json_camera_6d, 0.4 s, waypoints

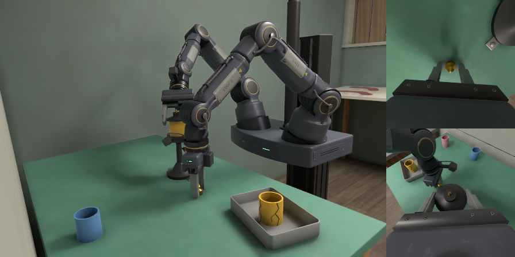R -53 -26 887, -2 81 -58, -100 4 9, 72. L 16 176 789, 5 97 24, 36 -24 90, 41. Base. Camera 375, -5 -97 -24
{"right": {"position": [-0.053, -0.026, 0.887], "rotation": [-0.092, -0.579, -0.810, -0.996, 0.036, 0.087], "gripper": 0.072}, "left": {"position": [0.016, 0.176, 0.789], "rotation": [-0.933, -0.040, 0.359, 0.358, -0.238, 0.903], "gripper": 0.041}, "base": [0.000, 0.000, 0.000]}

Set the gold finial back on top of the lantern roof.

{"right": {"position": [-0.053, -0.025, 0.888], "rotation": [-0.093, -0.581, -0.809, -0.995, 0.033, 0.090], "gripper": 0.092}, "left": {"position": [0.015, 0.176, 0.789], "rotation": [-0.932, -0.052, 0.358, 0.360, -0.245, 0.900], "gripper": 0.022}, "base": [-0.001, -0.001, 0.000]}
